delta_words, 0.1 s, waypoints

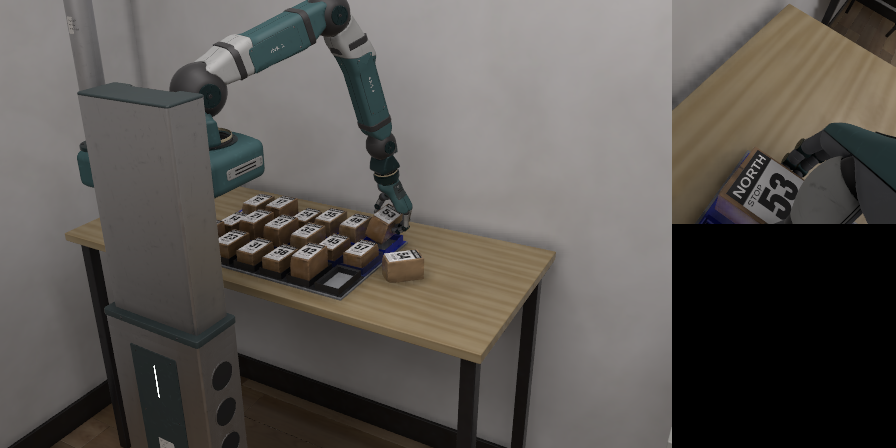R 116 759 1737, -33 82 47, 71 54 -44, 52, tips 15 11 124, 21 77 125, 4 79 125. Base. Camera 851, -1 40 91, 100 3 0

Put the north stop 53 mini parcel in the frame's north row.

R right 5 down 2 near 5 tipaway 0 close 14t501516498i500487498m500495499 B500500500
